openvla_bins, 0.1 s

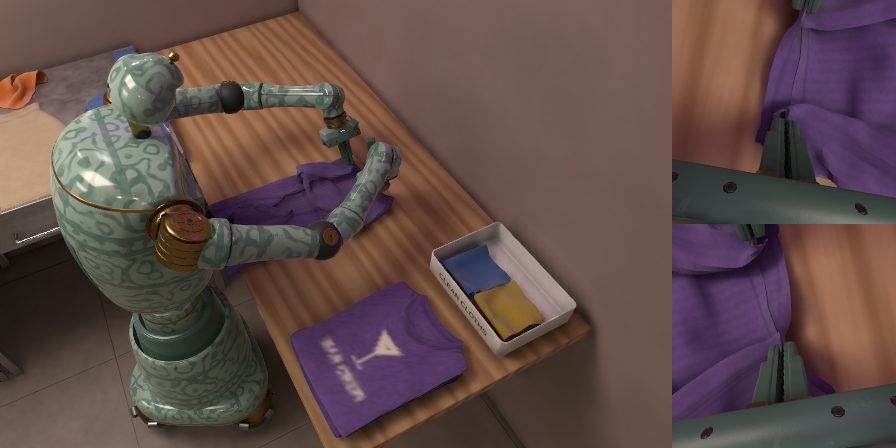R 106 -106 1578, -8 29 95, 88 -42 20, 4. L 39 -194 1656, 29 83 48, -88 43 -20, 3. Base. Camera 1984, -3 -64 -77

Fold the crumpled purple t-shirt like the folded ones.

128 124 124 129 132 124 0 127 124 123 131 133 125 10 128 128 128
